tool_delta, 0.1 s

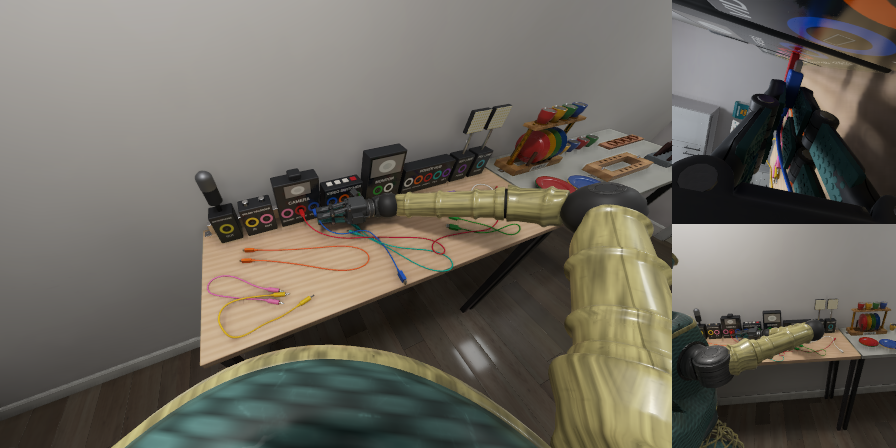R -47 514 539, -98 2 -21, 2 100 1, 10. Base. Head 5 46. Camera 1415, 0 72 70, 100 0 0

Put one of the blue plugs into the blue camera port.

R501500499500498500490 B500500500
